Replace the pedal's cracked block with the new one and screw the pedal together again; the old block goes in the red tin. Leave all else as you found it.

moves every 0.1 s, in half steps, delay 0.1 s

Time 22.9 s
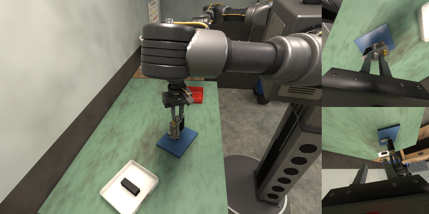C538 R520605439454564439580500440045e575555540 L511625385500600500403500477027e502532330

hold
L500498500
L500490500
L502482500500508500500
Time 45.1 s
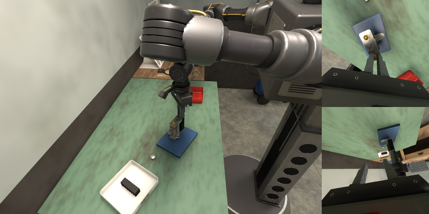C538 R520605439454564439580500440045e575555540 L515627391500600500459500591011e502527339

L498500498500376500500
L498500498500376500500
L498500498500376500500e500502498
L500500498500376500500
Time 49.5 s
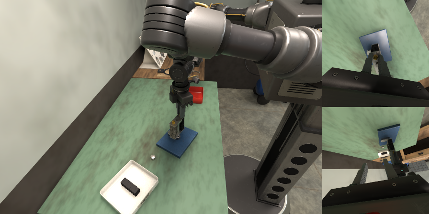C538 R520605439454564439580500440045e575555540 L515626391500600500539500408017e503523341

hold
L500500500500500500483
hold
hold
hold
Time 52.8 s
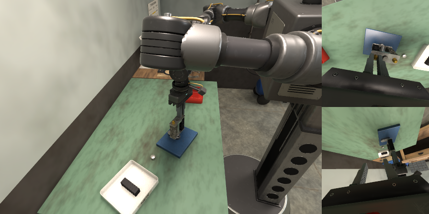C538 R520605439454564439580500440045e575555540 L515626391500600500439500420011e502531338

hold
L500500498500502500510
L500500498500500500506
L500500500
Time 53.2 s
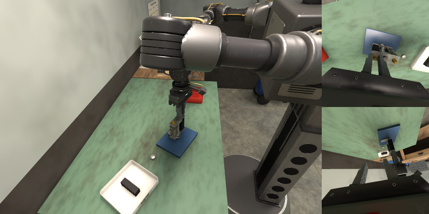C538 R520605439454564439580500440045e575555540 L515626391500600500440500420021e502531337

hold
L500498502500528500500
L500496500500574500500e502490500
L500494500500608500500
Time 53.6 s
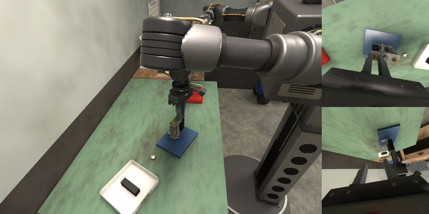C538 R520605439454564439580500440045e575555539 L515626391500600500430500428017e502531337

L502494500500622500500
L500496500500624500500e503488505
L500498500500624500500
L500500500500624500500
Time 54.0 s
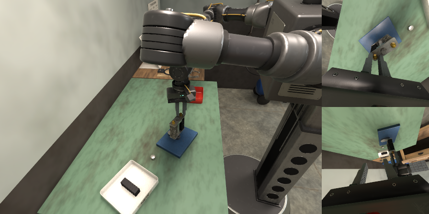C538 R520605439454564439580500440045e575555539 L515625391500600500400500504017e502529337

L502500500500626500500e501492504
L502500500500626500500
L500500500500624502500
L500500500500624502500e501494504
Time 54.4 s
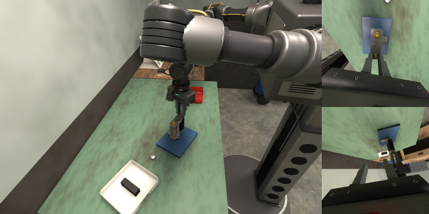C538 R520605439454564439580500440045e575555540 L515625391500600500439500580017e502527338

L500500500500624500500
L500500500500624500500
L500500500500624500500e503490505
L500500500500624500500
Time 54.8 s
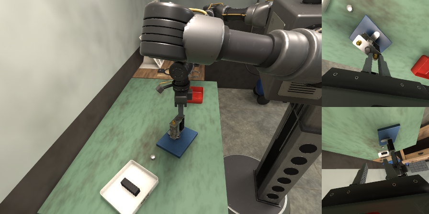C538 R520605439454564439580500440045e575555540 L515625391500600500522500598017e502526339

L500498500500624500500
L500500500500624500500
L500500500500624500500e502490502
L500500500500624500500
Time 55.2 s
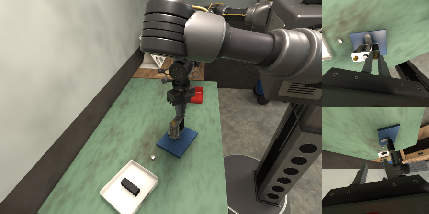C538 R520605439454564439580500440045e575555540 L515625391500600500589500546017e503525339

L502500500500624500500
L500500500500624500500e502492502
L500502500500624500500
L500504500500624500500
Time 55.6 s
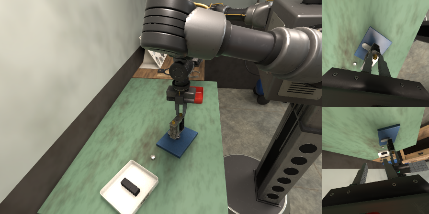C538 R520605439454564439580500440045e575555540 L515625391500600500592500462017e503523340

L502506498500626500500e501496504
L500504500500598500500
L500502500500550500500
hold
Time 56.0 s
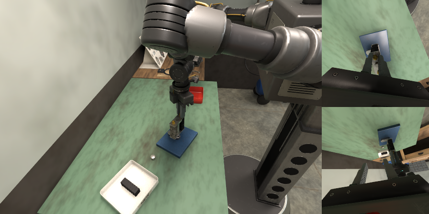C538 R520605439454564439580500440045e575555540 L515626391500600500541500409017e503522341

L500500500500502500500
hold
hold
L500500500500500500483
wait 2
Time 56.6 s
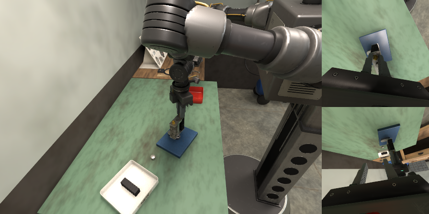C538 R520605439454564439580500440045e575555540 L515626391500600500539500408017e503523341

hold
L500500500500492500500
L500500500500450500500
L500500500500406500500
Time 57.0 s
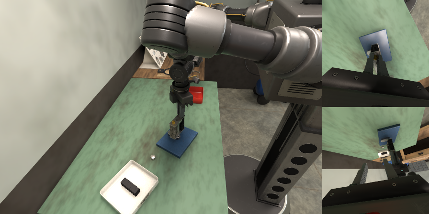C538 R520605439454564439580500440045e575555540 L515626391500600500540500408011e503523341

L500500500500382500500e498504498
L500500500500376500500
L500500500500376500500
L500500500500374500500e499506496
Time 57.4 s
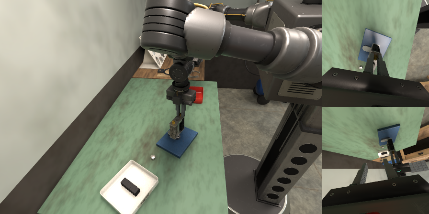C538 R520605439454564439580500440045e575555540 L515626391500600500591500459011e503524341

L500500500502374500500
L500500500500374500500
L500500500500376500500e498506498
L500500500500376500500
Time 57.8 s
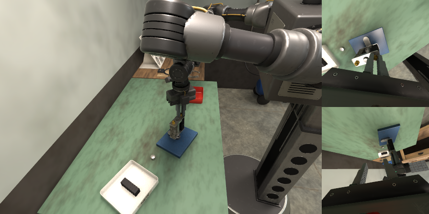C538 R520605439454564439580500440045e575555540 L515626391500600500590500544011e503526340

L500500500500376500500
L500500500500376500500e498506498
L500500500500374500500
L500500500500376500500
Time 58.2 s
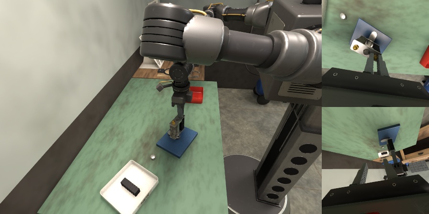C538 R520605439454564439580500440045e575555540 L515626391500600500524500597011e502527339

L500500500500376500500e499504496
L500500500500376500500
L500500500500376500500
L500500500500374500500e498506498
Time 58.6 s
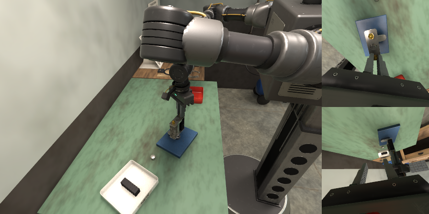C538 R520605439454564439580500440045e575555540 L515626391500600500441500581011e502528339

L500500500500374500500
L500498500500376500500
L500498500500376500500e499502496
L500498500500376500500
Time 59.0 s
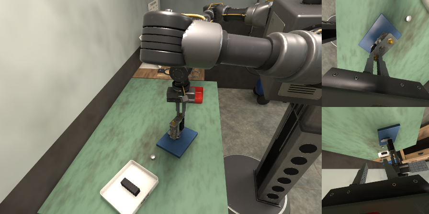C538 R520605439454564439580500440045e575555540 L515626391500600500400500506011e502530338

L500498500500376500500
L500498500500384500500
L500498500500424500500e500500500
hold
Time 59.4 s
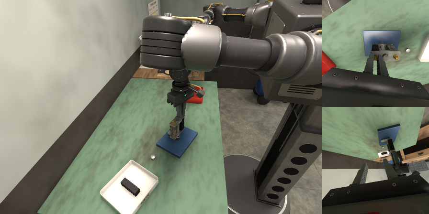C538 R520605439454564439580500440045e575555540 L515626391500600500430500429011e501531338

L500500500500494500500
hold
hold
L500500500500500500510
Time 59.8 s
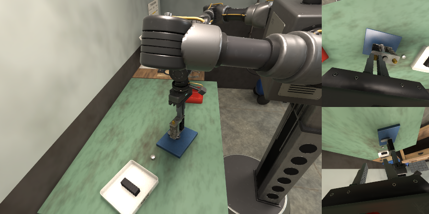C538 R520605439454564439580500440045e575555539 L515626391500600500440500420011e502531338

L500500500500500500506
hold
hold
L502498498500526500500
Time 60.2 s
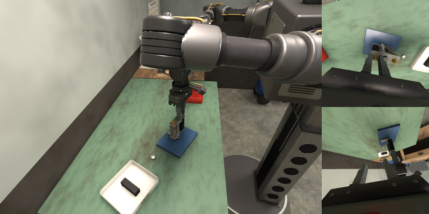C538 R520605439454564439580500440045e575555540 L515626391500600500440500420017e502531338

L502496498500572500500
L500494500500608500500e502488500
L500496500500624500500
L500496500500624500500
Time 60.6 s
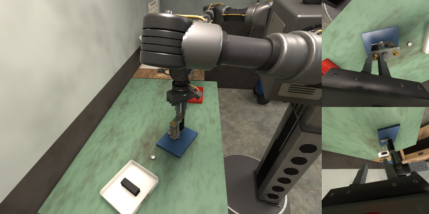C538 R520605439454564439580500440045e575555540 L515625391500600500408500461017e502530338

L500498500500626500500e502490502
L500498500500626500500
L500500500500626500500
L502500500500624500500e502494502
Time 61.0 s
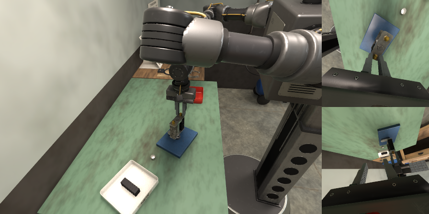C538 R520605439454564439580500440045e575555540 L515625391500600500412500547017e502528338

L500500500500622500500
L500500500500624500500
L500500500500626500500e502490502
L500500500500626500500
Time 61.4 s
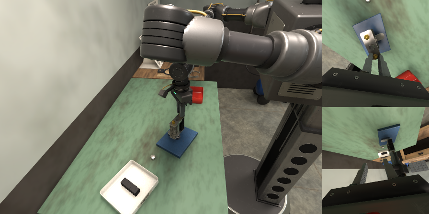C538 R520605439454564439580500440045e575555540 L515625391500600500478500598017e502527338

L500500500500624500500
L500500500500622500500e502492502
L500500500502624500500
L500498500500624500500
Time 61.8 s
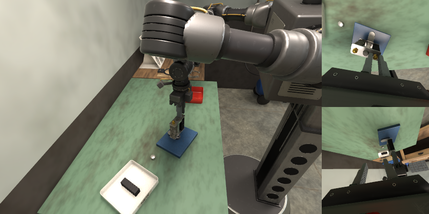C538 R520605439454564439580500440045e575555540 L515625391500600500561500579017e503526339

L500500500500624500500e501492504
L500500500500624500500
L500500500500624500500
L500500500500624500500e502492502
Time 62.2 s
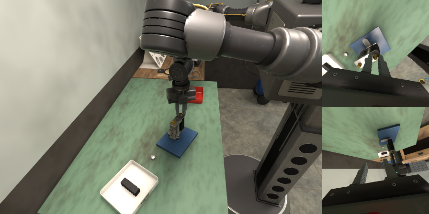C538 R520605439454564439580500440045e575555539 L515625391500600500600500504017e503524340

L500500500500624500500
L500502500500624500500
L502504500500624500500e501496504
L502504500500598500500
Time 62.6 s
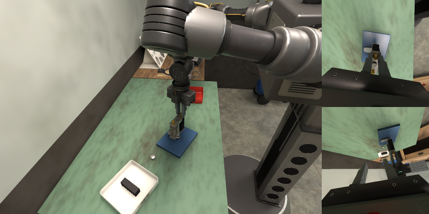C538 R520605439454564439580500440045e575555540 L515626391500600500567500426017e503523341

L500502498500552500500
hold
hold
hold
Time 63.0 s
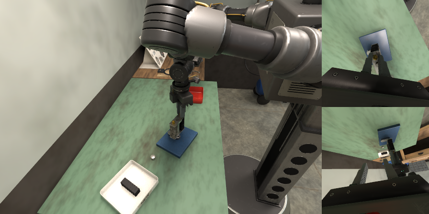C538 R520605439454564439580500440045e575555540 L515626391500600500539500408017e503523341

L500500500500498500483
hold
L500500500500500500500
hold
L500500500500492500500
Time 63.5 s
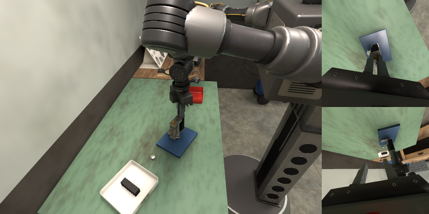C538 R520605439454564439580500440045e575555540 L515626391500600500539500408011e503523341

L500500500500452500500
L500500500500406500500e498504498
L500500500500380500500
L500500500500378500500
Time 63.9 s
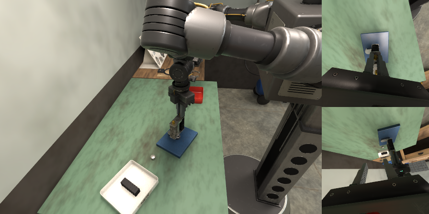C538 R520605439454564439580500440045e575555540 L515626391500600500566500425011e503523341

L500500500500378500500e499504496
L500500500500376500500
L500500500500376500500
L500500500500374500500e498506498
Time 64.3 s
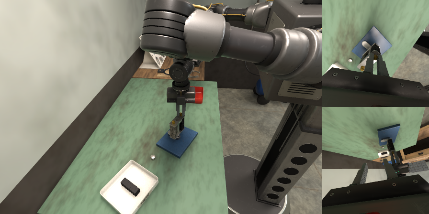C538 R520605439454564439580500440045e575555540 L515626391500600500600500501011e503525340

L500500500500376500500
L500500500500374500500
L500498500500374500500e499506496
L500498500500376502500
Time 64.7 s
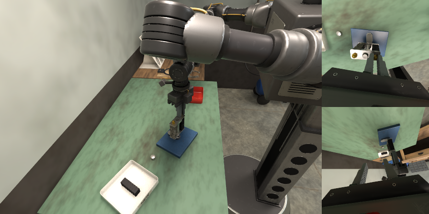C538 R520605439454564439580500440045e575555540 L515626391500600500563500578011e502526339

L500498500500378502500
L500498500500376500500e500504500
L500498500500374500500
L500498500500374500500
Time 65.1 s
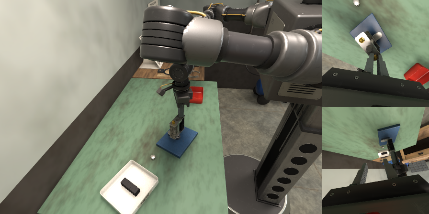C538 R520605439454564439580500440045e575555540 L515626391500600500481500598011e502528339

L500498500500376500500e499504496
L500498500500376500500
L500498500500376500500
L500498500500376500500e500504500
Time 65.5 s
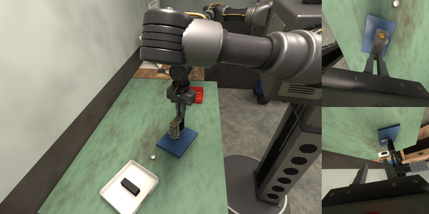C538 R520605439454564439580500440045e575555540 L515626391500600500412500548011e502529338

L500498500500376500500
L500498500500376500500
L500498500500376500500e499506496
L500498500500384500500
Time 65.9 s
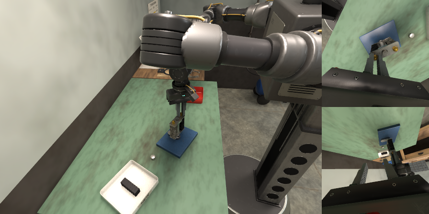C538 R520605439454564439580500440045e575555540 L515626391500600500407500464011e502530338

L500498500500424500500
L500498500500468500500
hold
hold
